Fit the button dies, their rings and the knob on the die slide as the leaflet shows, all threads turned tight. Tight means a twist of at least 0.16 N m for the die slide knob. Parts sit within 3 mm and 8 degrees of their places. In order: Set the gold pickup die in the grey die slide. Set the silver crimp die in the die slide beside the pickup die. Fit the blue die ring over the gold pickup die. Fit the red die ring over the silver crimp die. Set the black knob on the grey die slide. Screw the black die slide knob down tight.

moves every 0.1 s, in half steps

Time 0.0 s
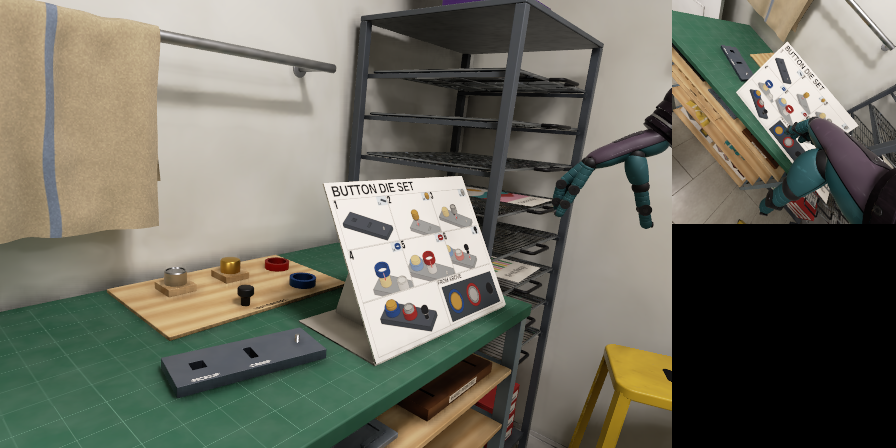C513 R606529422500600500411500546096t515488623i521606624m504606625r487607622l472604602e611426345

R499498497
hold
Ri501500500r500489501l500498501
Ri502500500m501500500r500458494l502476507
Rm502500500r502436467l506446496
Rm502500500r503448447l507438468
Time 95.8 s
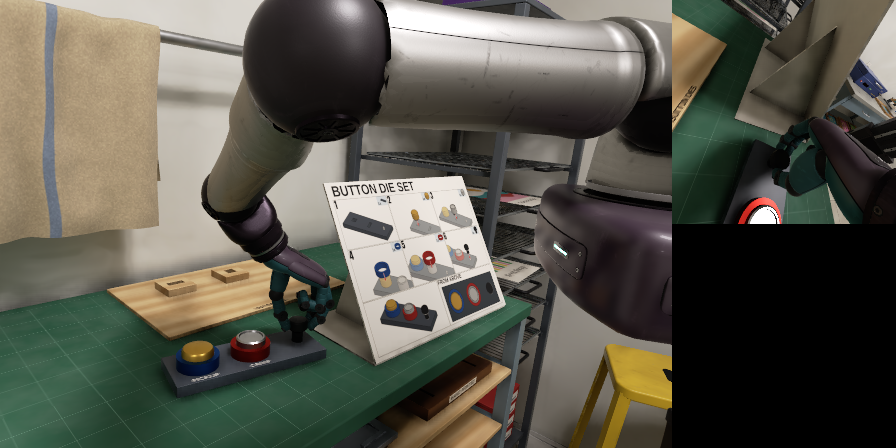C513 R492580417500600500594500535024t514528624i524568625m506567625r490540564l479539558e498492329

R503498502500636500500t503515496m500492498r500500497
R503498502500642500500t503512497i499493498m500495498l500500499e473494632
R503498502499634497500t501504499i500498499m500499499r500501500l500500501
R503498502498614499500t500499500i500502500m500502500r500500502
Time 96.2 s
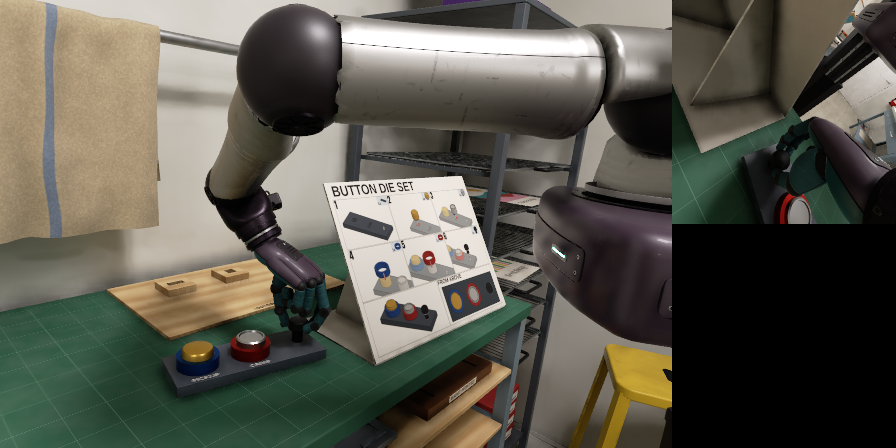C513 R492580418500600501593500464025t513527624i524567625m506567624r490541563l479539557e494492348

R504498500498552499500t500497500i500504500m500504500e496496547
R503498499497482501500t501497500i500505500m500504500
R501498498499420502500m500503500
R501500498499384502500m500501500e516514394
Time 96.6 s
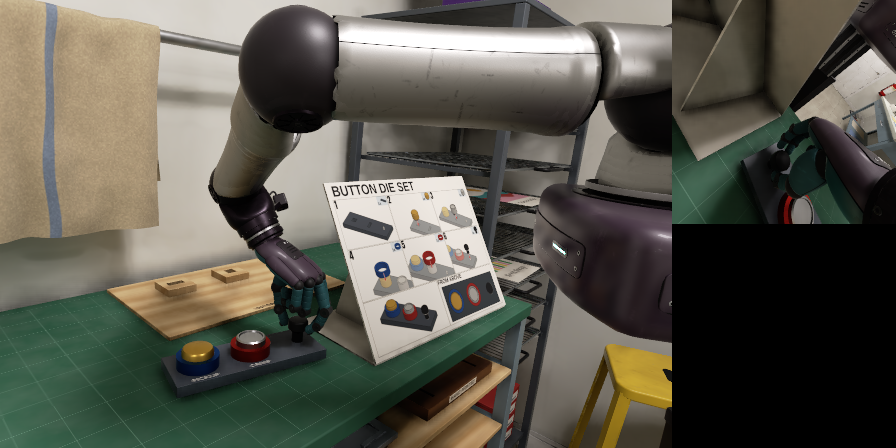C513 R492580418500600500596500471033t514524624i524572625m506571624r490540564l479539558e493491350

R501498498500366500500t500499500
R503498499501360498500t501504500i500496500m500497501r500500502l500500502
R502496501501366498500e538502377
R502496501501386498500i500496500m500496500
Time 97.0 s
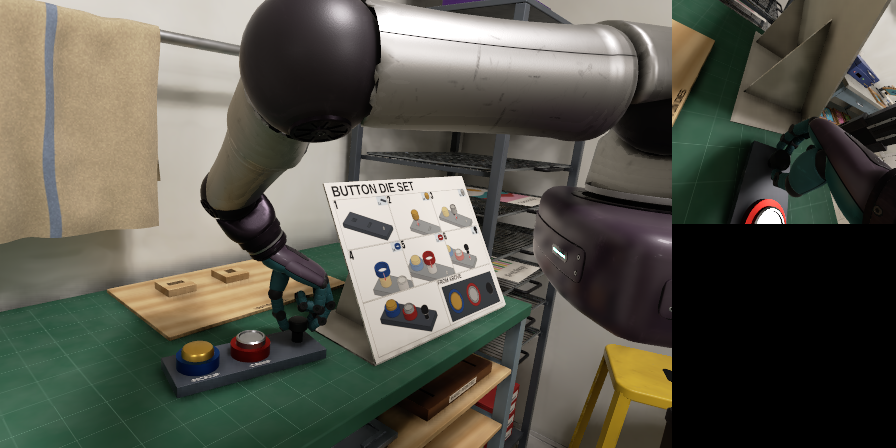C513 R492580418500600499591501542028t514526624i524569625m506569625r490540566l478539559e498492331

R502498501501450498500t501498500i500496500m500496500
R504498500501518498500t501506499m500497499r500500499l500500499
R503500502502580501500t501517495i499492498m500493497r500500497l501500497e476512568
R502500501500616500500t503527491i498488496m500489495
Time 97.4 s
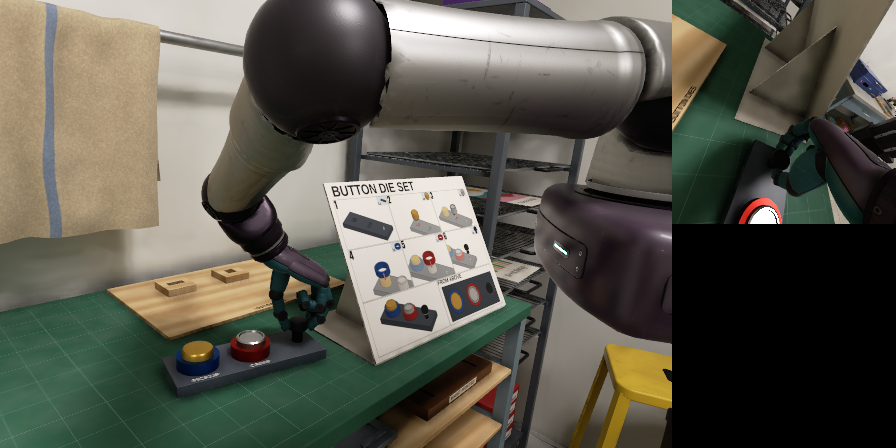C513 R492580417500600500594500535024t514528624i524567625m506567625r490540564l479539558e499492329

R503500502500634500500t503523493i498490497r500500497
R503498502500640500500t503517495i498492498m500492497l500500499e471498635
R503498502498634499500t501505499i500497500m500497500r500500501l500500501
R504498500498614499500t500498500i500501500m500501500
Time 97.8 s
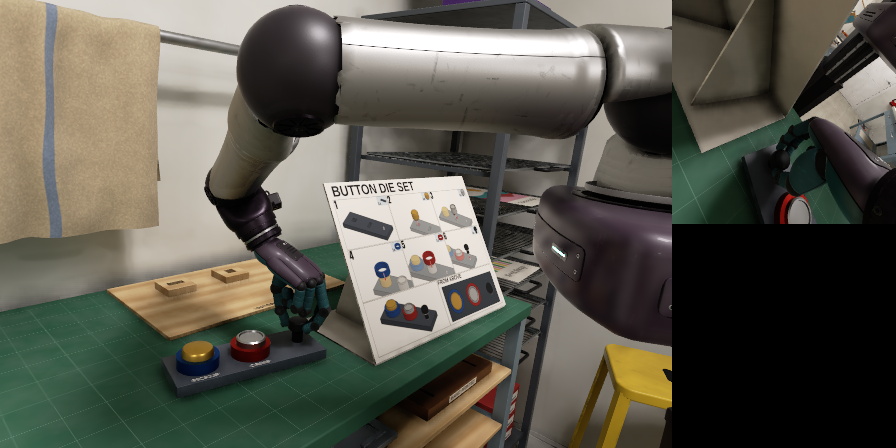C513 R492580418500600501593500464024t514528624i524567625m506567625r490540563l479539557e494492347

R504498500498552499500t500497500i500503500m500504500
R503498499498482499500t500497500i500504500e501506487
R501500498499420502500
R501500498499384502500t501499500e517516392
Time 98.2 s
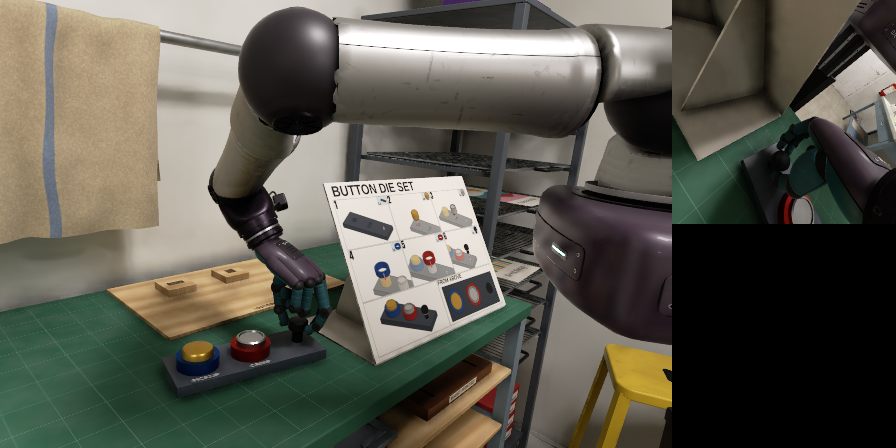C513 R492580418500600500596500471031t513524624i524571625m506570625r490540564l479539558e493492350

R501498498500366500500
R502498501500360500500t502504501i499495500m500496501r500500502l500500502
R502496501501366498500e538502377
R502496501501388498500
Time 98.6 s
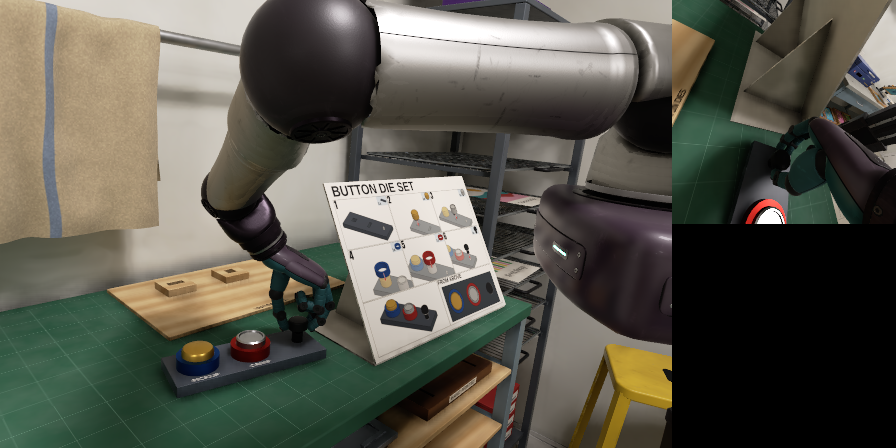C513 R492580418500600499591501541027t516526625i524568626m506568626r490540566l479539559e498492331

R503496499501450498500t500503499i500499499m500499499
R502498501501518498500t500511497i499495499m500497498r500500498l500500498
R502500501501580498500t500514495i499493498m500495497r500500497l501500497e477510566
R502500504501616498500t500513496
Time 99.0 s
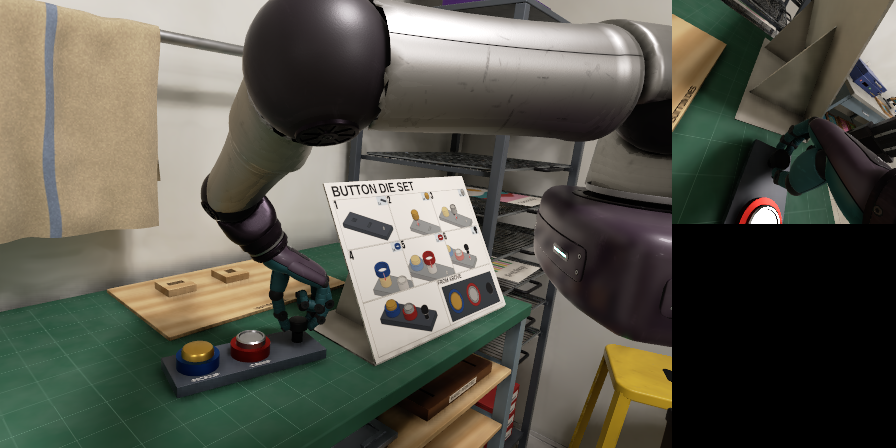C513 R492580417500600500594500535024t514528624i524568625m506567625r490540564l479539557e498493329

R503498502500634500500i499493498m500494498r500500497l501501497e466502628
R503498502500640500500t501511498l500500498
R504498500500634500500t501504500i500498500m500498500r500500501l500500501e480492625
R504498500498614499500t500499500i500502500m500501500
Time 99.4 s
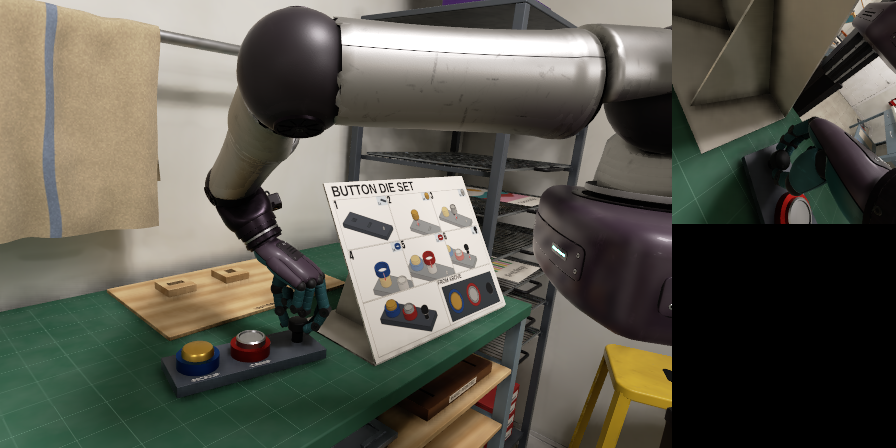C513 R492580418500600501593500464025t513527624i524567625m506567625r490540563l479540556e494492348

R503498499498550499500t501497500i500504500m500504500
R503498499497482501500t501497500i500505500m500505500e501508487
R503498499499420502500i500503500
R503498499499384502500m500501500
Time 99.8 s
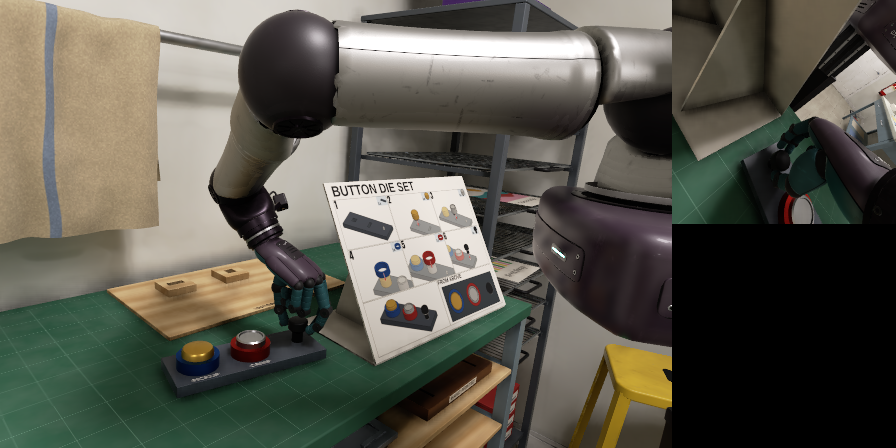C513 R492580418500600500596500471033t514524624i524572625m506572625r490540564l479540557e493493350

R501498498500366500500t500498500
R501498498500362500500t501504500i500496500m500496500r500500502l500499502e533504369
R502498501501368498500
R502498501501384498500i500496500m500496500
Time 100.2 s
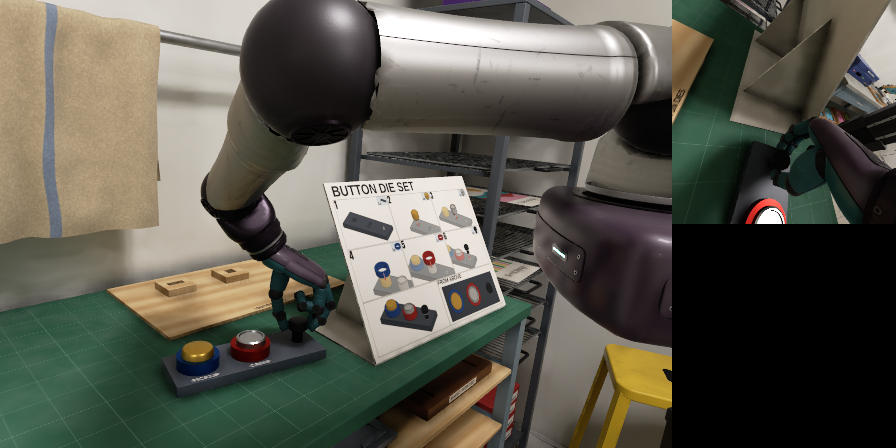C513 R492580417500600499591501541027t515526624i524569625m506569625r490540565l479539559e498493331

R503498502501418498500t501500500i500501500m500501500
R503498499501452498500t500511497i499496499m500496499r500500499l500501499
Rt501522493i499490497m499491497r500500497l501500498
Rt502527491i498487497m499488496l501500497
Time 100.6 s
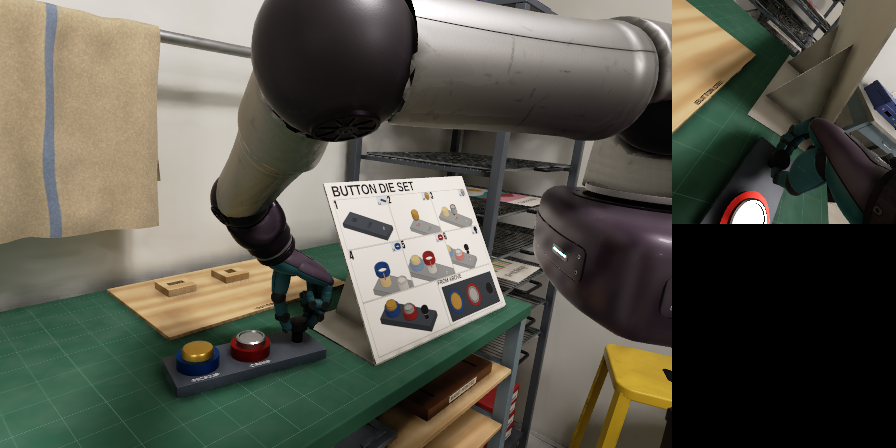C513 R492580417501600499576500564024t516529624i524568625m506567624r490540564l479539558e501491323

R503498502502498501500t502524492r500500497l501501497
Rt501523492r500500497l501500497
Rt501521493i499489497m500491497r500500497l500500498
Rt501519494i499491497m500492497r500500497l500500498
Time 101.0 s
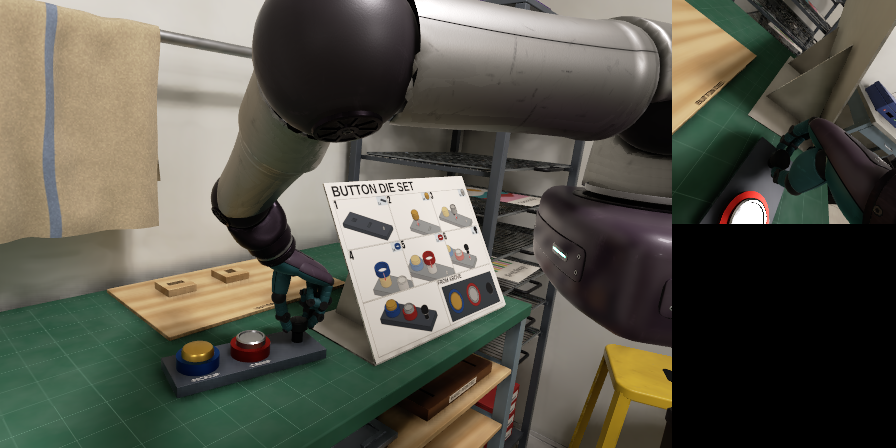C513 R492580417500600500576500565023t516529624i523567625m506567624r491540560l479539555e501491322

Rt500517495i499492498m500494498r500500497l500500498
Rt500515495i499493498l500501498
Rt500514496m501495498r499501498l500501498
Rt500513496
R503498502500504500500i500494499l500501499
R503498502500532500500r500501499e490510522
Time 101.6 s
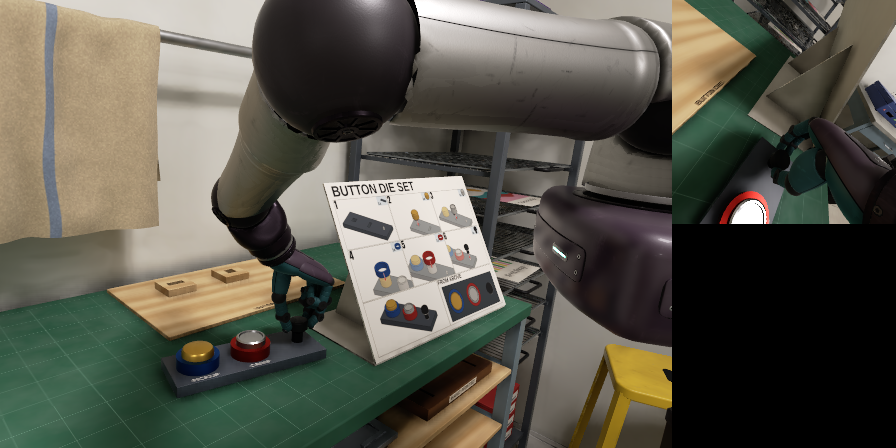C513 R492580417500600500576500564024t516528624i524567625m506567625r490540557l479541552e501491322

R503498502500566500500
R502500504499600502500e467516588
R502500504500622500500r500502499l500501499
R503498502500636500500
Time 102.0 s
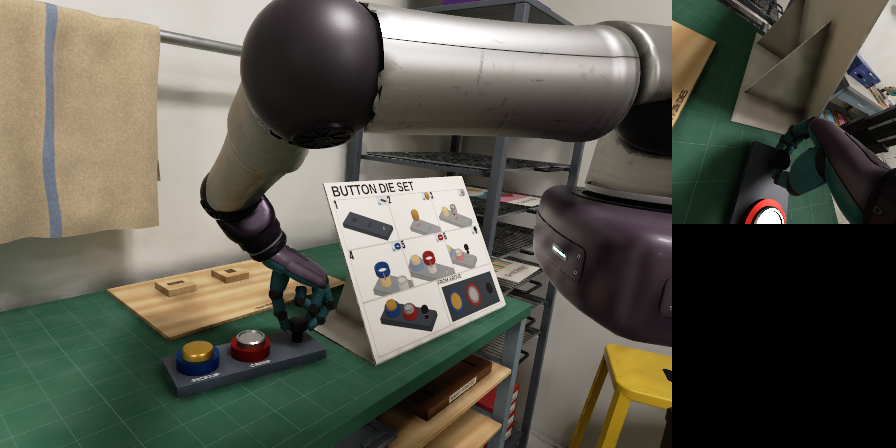C513 R492580418499600500596501526024t514528624i524567625m507567624r490542556l478541551e497493332

R503498502498640499500t502510498i499496499m499496499r500501500e472496634
R503498502498632499500t501503500i500499500m500499500r500499500l500499500
R503498502497612501500t500499500i500501500m500501500l500499501
R503498499497550501500t500497500i500504500m501503500r500499500
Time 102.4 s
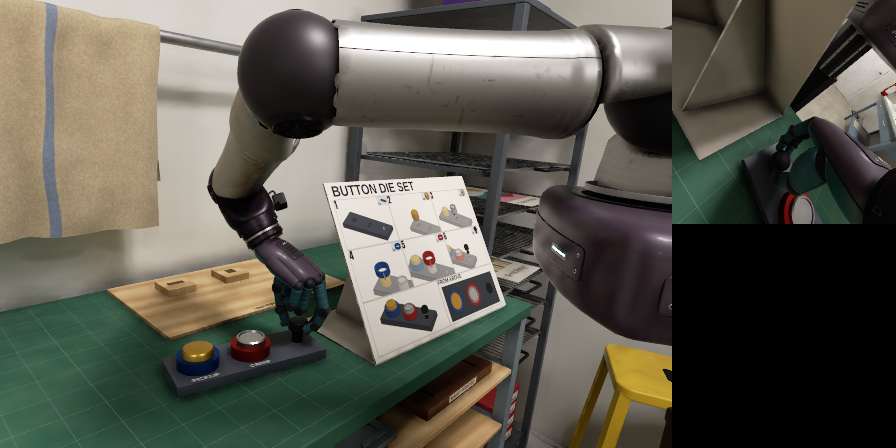C513 R492580418500600501591500458026t513527624i524567625m507568625r490542556l478541551e493492351

R503498499497480501500t501496500i500505500m500505500e501506487
R501500498498418499500m500504500
R501500498500382500500t501497500m500501500r500500501l501500501
R501500498500364500500r500498503e527514372
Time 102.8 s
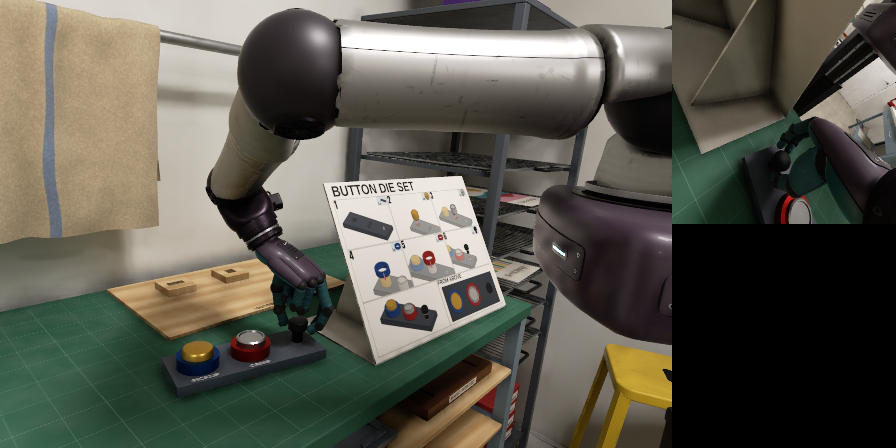C513 R492580418500600500598500480034t514523624i524572625m507572625r490541556l478541552e494493346

R500498500500358500500t501505500i499495500m500496500r500499510l501498508
R502496501500364500500m499496501
R502496501503384499500i499495500m499496501
R503496499503448499500t501500500i500499500m500501500e518502452
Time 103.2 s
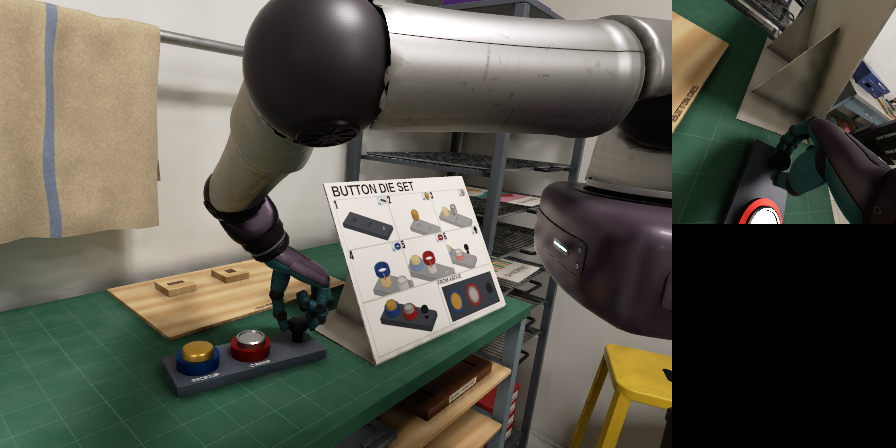C513 R492580418499600499587501550027t515526625i524568625m506569626r490540566l479539559e499492327

R503498499501518498500t500509498i500496499m500497498r500500499l500500499
R502500501501582498500t501517495i499492498m500493497r500500497l500500497
R502500504500618500500t501518495l501500497e465508608
R503498502500636500500i499491498m500493498r500500497
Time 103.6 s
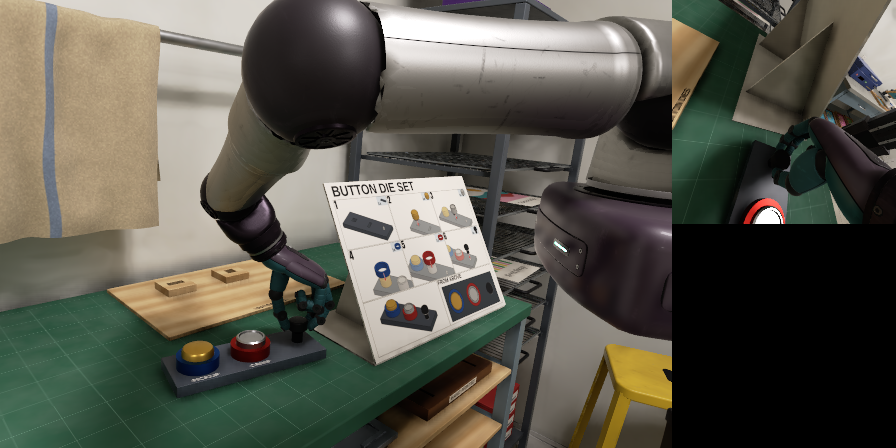C513 R492580418500600500596500529024t514528624i524567625m506567624r490540564l479539557e497493332

R503498502500642500500t502512496i499493498m500495498l501500499e470496637
R503498502498636499500t501504499i500498499m500498499r500500501l499500500
R503498502498616499500t500499500i500502500m500501500l499500501e487492606
R503498502498552499500t500497500i500504500m500504500
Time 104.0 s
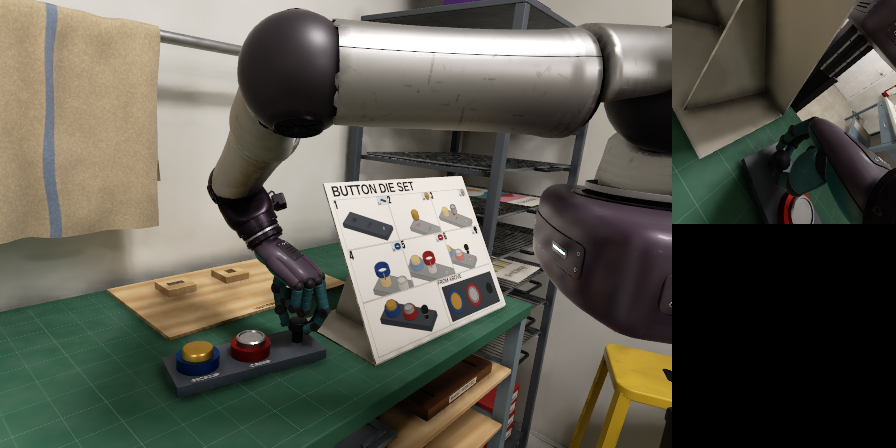C513 R492580418500600501591500458025t513527624i524568625m506568624r490540564l478539557e493492351

R503498499497482501500t501497500i500505500m500504500
R501498498497420501500e509512430
R501498498499382502500i500502500m500501500
R503500499500364500500t500498500r500500501l501500501
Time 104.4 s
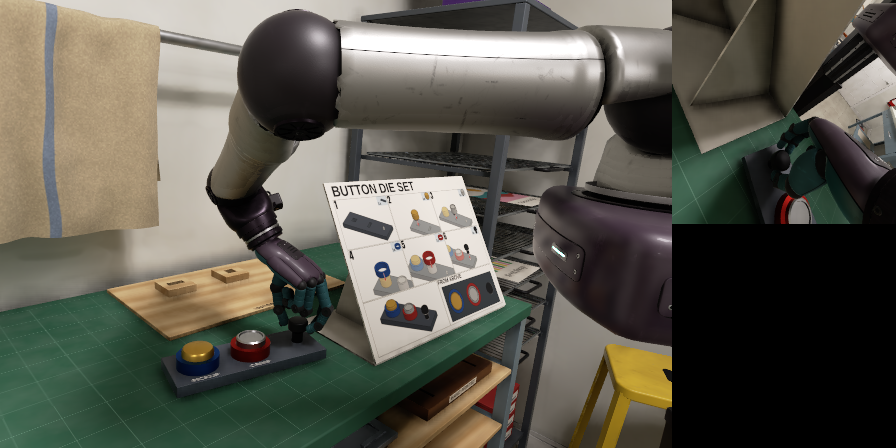C513 R492580418499600499598500480032t514524624i524572625m506572624r490540564l478539557e494493346

R503498499500358500500t501504500i499496500m500497501r500500502l501500502e536508366
R502498501501364498500
R502496501503386499500t501503501i500496501m500496501
R502498501503450499500t500498500i500496500m500496500
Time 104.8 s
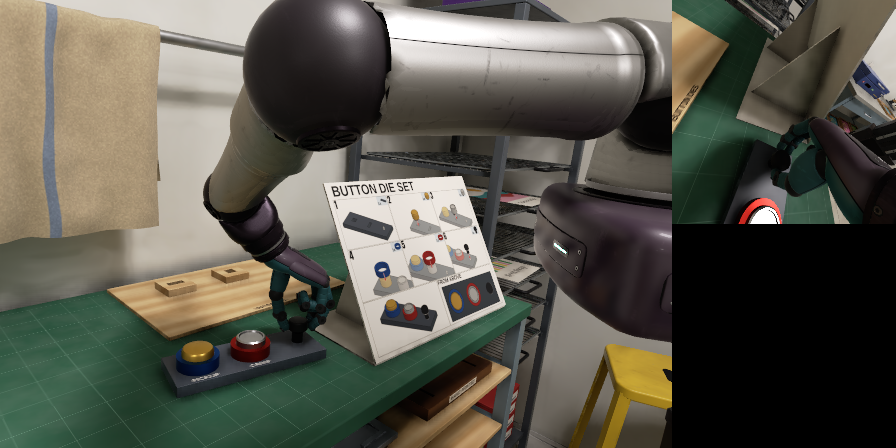C513 R492580418500600499587501550027t516526624i524569625m506569625r490540566l479539559e499493327

R503498502503520499500t500507498i500497499m500497498r500500499
R501500503501582498500t501517495i499493498m500493497r500500497l500500498e475512569
R501500503500618500500t502520494i499492497m500492496
R503498502500636500500t503520494i499491497m499491497r500500497l501500497
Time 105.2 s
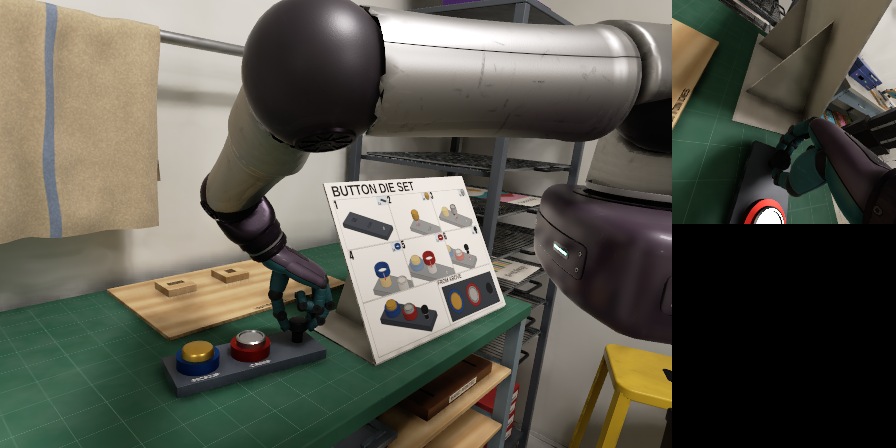C513 R492580418500600500596500528024t514528623i524567625m506567624r490540564l479539558e497494332

R503498502500642500500t503515496i499493498m499493498e470496637
R503498502498636499500t501505499i499498500m500498499r500500501l500500501
R504496500498616499500t500499500i500501500m501501500
R504496500498552499500t500496500i500503500m501504500e495496549
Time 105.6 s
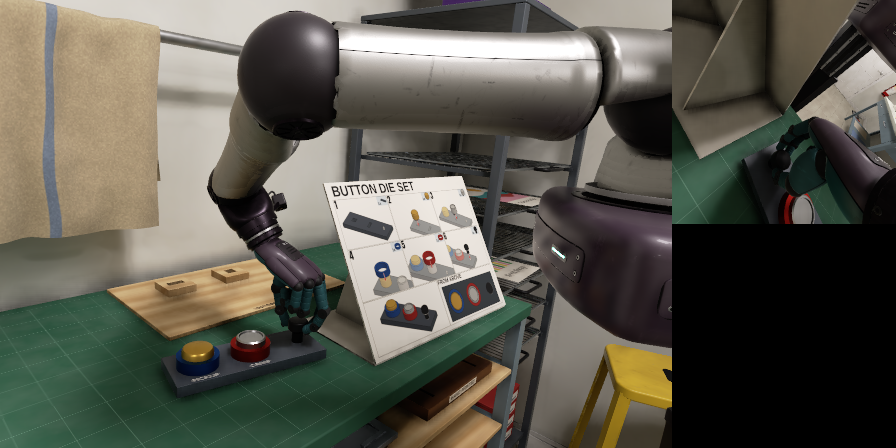C513 R492580418500600501591500458025t514527624i524568625m506568625r491540564l479539557e493493351

R503498499498482499500i500503500
R501498498497420501500i500503500
R501500498499382502500t500498500e518518390
R503500499500364500500t501498500i500502500m500501500r500500501l500500501
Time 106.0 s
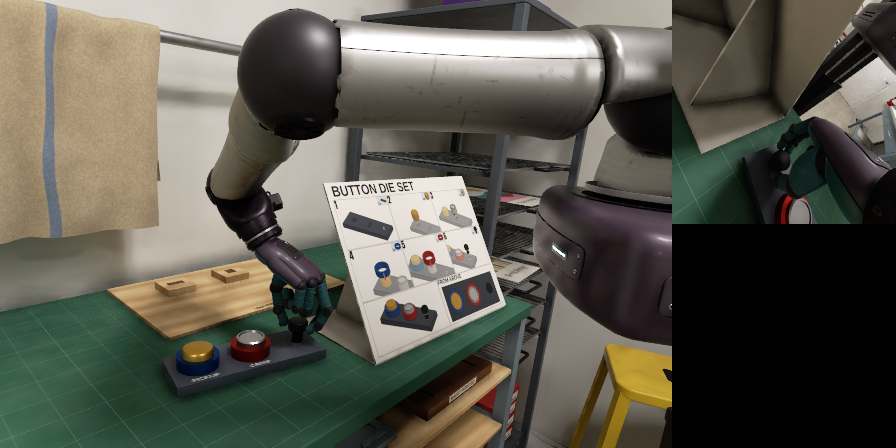C513 R492580418499600499598500480032t514524624i524571625m507571625r491540564l479539558e494493346

R503498499500358500500t501503501i500496501m500496501r500500502l500500502
R502496501501366498500t501503501i500496501
R502496501501386498500e538492396
R502496501503448499500t500502499i499498499m499498499
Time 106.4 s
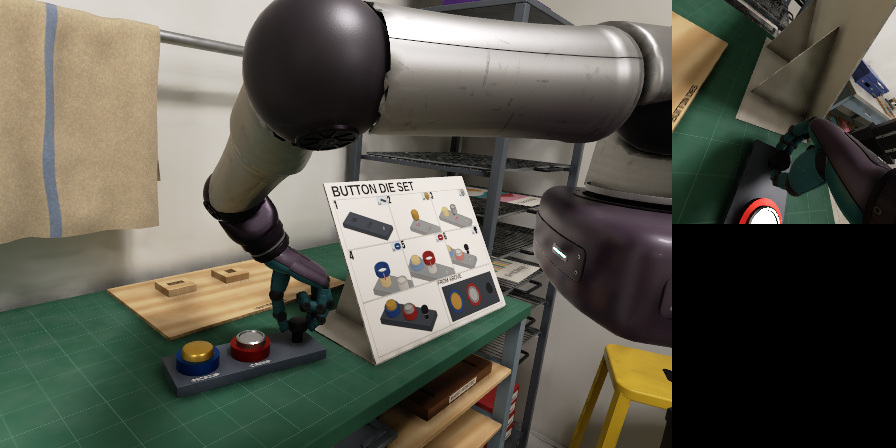C513 R492580418500600499587501549028t515525625i524568626m507568626r491540566l479539560e499493327

R502498501503518499500t501510497i499495498m499496498r499500498l500500498
R501498503500582500500t501515496i499492498m499493497r500500497l501500497e476510568
R502500504500618500500t501517496i499491498m500492498
R503498502500636500500t503519494i499489497m500491497r500500497l501501497
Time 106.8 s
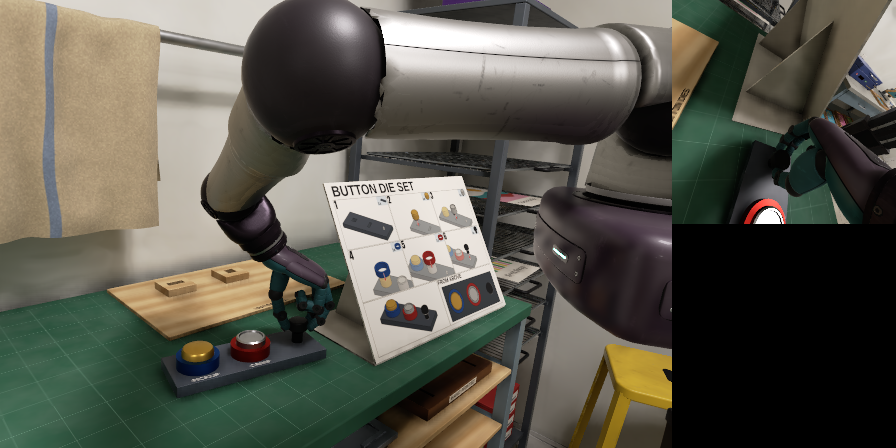C513 R492580418499600500596501528024t514528624i524567625m506567625r490540563l479539557e497494332

R503498502498642499500t503515496i499492498m500493498l500500498e471494635
R503498502498636499500t501505499i499498499m500498499r499500500l500500501
R503498502498616499500t500499500i500502500m500501500r500500502
R502498501498552499500t500497500i500504500m500504500
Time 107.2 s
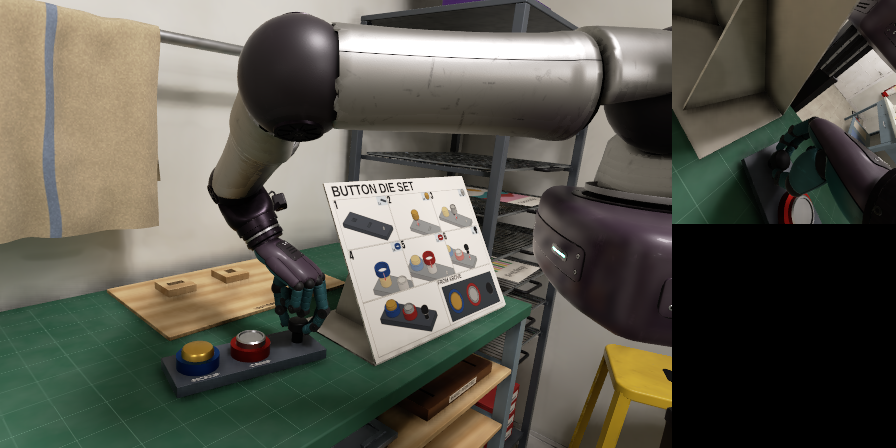C513 R492580418500600501591500458025t513527624i524568625m506568625r490540563l479539557e493493351

R503498499498482499500t501496500i500504500m500504500e502504485
R501500498497420501500
R504500498499384502500i500502500e518518390
R503500499500366500500t501498500m500501500r500500501l500500501
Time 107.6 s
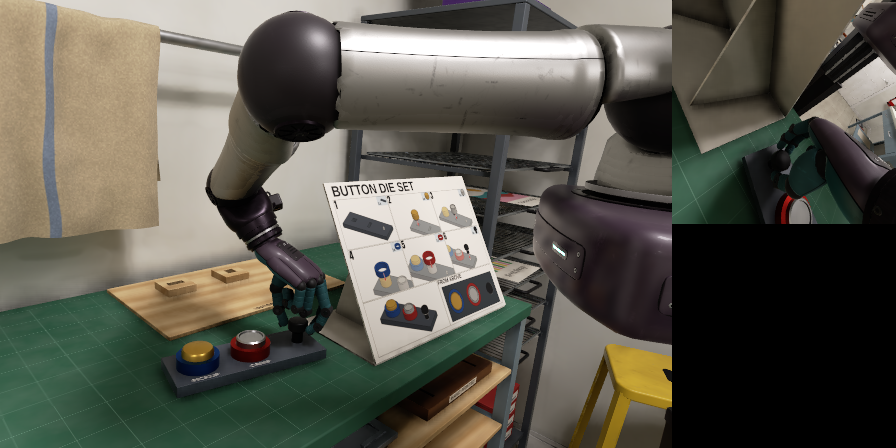C513 R492580418499600499598500480033t514524624i524571625m506571625r490540564l479539558e494493346

R503498499500360500500t501504500i500496500m500496500r500500502l500500502
R500496500501366498500e540500374
R502496501501386498500t500503500i500496500m500496500
R502496501503448499500t500499500i500501500m500501500
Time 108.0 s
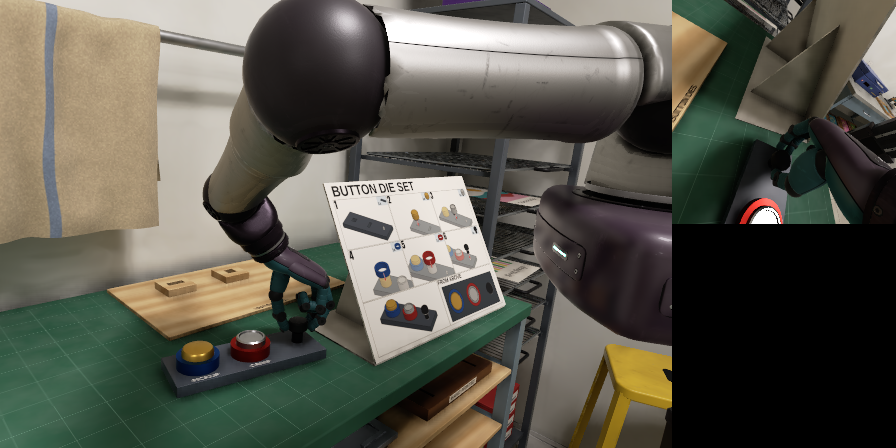C513 R492580418500600499587501549027t515526624i524568625m506568625r490540566l479539559e499494327

R503496502503518499500t501511498i499495499m500496499r500500499l500500499e496506510
R502498501502580501500t502522493i498489497m500490496r500500497l500500497
R502500504500618500500t503530489i498485495m500485494l501500497e466508606
R503498502500636500500t504527490i498487496m500488495r500500497
